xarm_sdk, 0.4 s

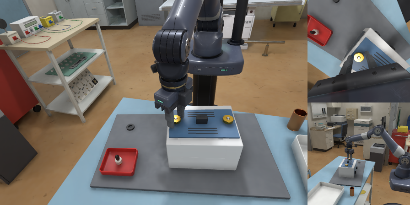R 637 -79 952, 0 0 -100, -89 46 0, 40. Base. Camera 1026 -6 1345, -73 -25 -63, -23 97 -12
arm.set_servo_cartesian([637.4, -79.3, 951.9, 179.7, 0.0, -117.3])
arm.set_gripper_position(311)
base.move(0.0, 0.0, 0.0)

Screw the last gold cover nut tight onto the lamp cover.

arm.set_servo_cartesian([633.7, -79.7, 986.7, 182.4, -0.4, -114.3])
arm.set_gripper_position(465)
base.move(0.0, 0.1, 0.0)
